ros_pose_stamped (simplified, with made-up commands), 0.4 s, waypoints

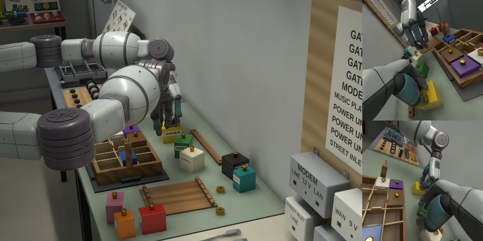R 804 -64 991, 2 1 -100, 55 83 2, 31, tips 21 32 153, 34 84 155, 9 84 154. L 891 115 933, 0 0 -100, -9 100 0, 8, tips 21 -43 154, 34 -71 155, 9 -72 154. Base. Camera 364 -1604 1708, 29 87 -40, 95 -32 -2
right_pose: {position: {x: 0.8041, y: -0.0635, z: 0.9913}, orientation: {x: 0.289, y: 0.957, z: 0.010, w: 0.009}}
right_gripper: {position: 0.0313}
right_thumb: {thumb_x: 0.0209, thumb_y: 0.0324, thumb_z: 0.1533}
right_index: {index_x: 0.0338, index_y: 0.0838, index_z: 0.1546}
right_middle: {middle_x: 0.0093, middle_y: 0.0843, middle_z: 0.1541}
left_pose: {position: {x: 0.8909, y: 0.1150, z: 0.9330}, orientation: {x: -0.045, y: 0.999, z: 0.002, w: 0.001}}
left_gripper: {position: 0.0084}
left_thumb: {thumb_x: 0.0214, thumb_y: -0.0428, thumb_z: 0.1539}
left_index: {index_x: 0.0340, index_y: -0.0707, index_z: 0.1550}
left_middle: {middle_x: 0.0094, middle_y: -0.0725, middle_z: 0.1542}
base: {forward: 0.0000, left: 0.0000, turn_left: 0.000}

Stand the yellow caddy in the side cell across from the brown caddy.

right_pose: {position: {x: 0.8745, y: -0.1519, z: 0.9898}, orientation: {x: 0.466, y: 0.885, z: 0.002, w: 0.007}}
right_gripper: {position: 0.0314}
right_thumb: {thumb_x: 0.0210, thumb_y: 0.0314, thumb_z: 0.1533}
right_index: {index_x: 0.0338, index_y: 0.0837, index_z: 0.1546}
right_middle: {middle_x: 0.0094, middle_y: 0.0844, middle_z: 0.1540}
left_pose: {position: {x: 0.8906, y: 0.1155, z: 0.9416}, orientation: {x: -0.045, y: 0.999, z: 0.001, w: 0.000}}
left_gripper: {position: 0.0000}
left_thumb: {thumb_x: 0.0223, thumb_y: -0.0492, thumb_z: 0.1524}
left_index: {index_x: 0.0337, index_y: -0.0687, index_z: 0.1546}
left_middle: {middle_x: 0.0084, middle_y: -0.0694, middle_z: 0.1533}
base: {forward: 0.0001, left: -0.0001, turn_left: 0.000}
